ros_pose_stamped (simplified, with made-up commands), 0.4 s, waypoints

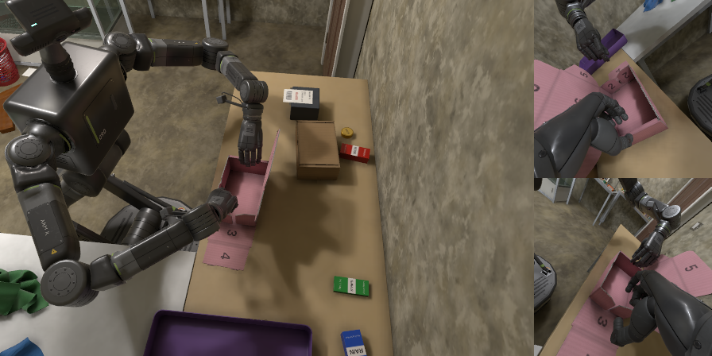R 460 -128 120, 4 14 -99, -6 99 14, 33, tips 15 14 109, 15 80 110, 6 43 74, -10 40 67, -21 39 60. L 466 115 96, 0 0 -100, -14 99 0, 26, tips 14 -26 124, 21 -67 125, 4 -68 125, -13 -68 121, -28 -70 109. Base. Camera 715 -625 1053, -14 57 -81, 97 25 1
right_pose: {position: {x: 0.4602, y: -0.1284, z: 0.1201}, orientation: {x: -0.026, y: 0.997, z: 0.069, w: 0.024}}
right_gripper: {position: 0.0331}
right_thumb: {thumb_x: 0.0155, thumb_y: 0.0138, thumb_z: 0.1090}
right_index: {index_x: 0.0155, index_y: 0.0805, index_z: 0.1100}
right_middle: {middle_x: 0.0060, middle_y: 0.0432, middle_z: 0.0743}
right_ring: {ring_x: -0.0099, ring_y: 0.0404, ring_z: 0.0665}
right_little: {little_x: -0.0212, little_y: 0.0389, little_z: 0.0599}
left_pose: {position: {x: 0.4659, y: 0.1146, z: 0.0960}, orientation: {x: 0.069, y: -0.998, z: 0.001, w: 0.001}}
left_gripper: {position: 0.0261}
left_thumb: {thumb_x: 0.0144, thumb_y: -0.0264, thumb_z: 0.1240}
left_index: {index_x: 0.0209, index_y: -0.0673, index_z: 0.1253}
left_middle: {middle_x: 0.0040, middle_y: -0.0677, middle_z: 0.1253}
left_ring: {ring_x: -0.0125, ring_y: -0.0680, ring_z: 0.1214}
left_little: {little_x: -0.0275, little_y: -0.0700, little_z: 0.1091}
base: {forward: 0.0000, left: 0.0000, turn_left: 0.000}

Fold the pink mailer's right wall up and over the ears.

right_pose: {position: {x: 0.4902, y: -0.2241, z: 0.1136}, orientation: {x: -0.038, y: 0.995, z: 0.097, w: -0.006}}
right_gripper: {position: 0.0332}
right_thumb: {thumb_x: 0.0153, thumb_y: 0.0144, thumb_z: 0.1096}
right_index: {index_x: 0.0154, index_y: 0.0811, index_z: 0.1100}
right_middle: {middle_x: 0.0059, middle_y: 0.0433, middle_z: 0.0741}
right_ring: {ring_x: -0.0093, ring_y: 0.0404, ring_z: 0.0659}
right_little: {little_x: -0.0212, little_y: 0.0388, little_z: 0.0595}
left_pose: {position: {x: 0.4649, y: 0.0650, z: 0.1009}, orientation: {x: 0.321, y: -0.947, z: -0.008, w: 0.003}}
left_gripper: {position: 0.0271}
left_thumb: {thumb_x: 0.0145, thumb_y: -0.0255, thumb_z: 0.1240}
left_index: {index_x: 0.0209, index_y: -0.0675, index_z: 0.1253}
left_middle: {middle_x: 0.0041, middle_y: -0.0674, middle_z: 0.1245}
left_ring: {ring_x: -0.0125, ring_y: -0.0681, ring_z: 0.1214}
left_little: {little_x: -0.0275, little_y: -0.0696, little_z: 0.1092}
base: {forward: -0.0001, left: 0.0000, turn_left: 0.000}
